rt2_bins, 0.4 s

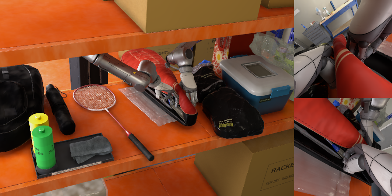R 658 -138 49, 12 -9 -99, 30 95 -5, 22, tips 27 83 95, 24 113 135, 6 128 135, -11 111 131. L 701 -31 44, -3 -6 -100, -93 38 0, 83, tips 10 0 134, 21 -99 135, 6 -99 135, -11 -93 132. Base. Camera 1612 -1270 1064, -57 61 -55, 70 71 5

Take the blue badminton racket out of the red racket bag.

0 128 128 128 128 128 128 192 128 128 128 129 134 126 128 128 128 127 134 126 128 128 128 128 128 128 58 128 128 128 128 128 128 128 128 128 128 128 128 128 128 128
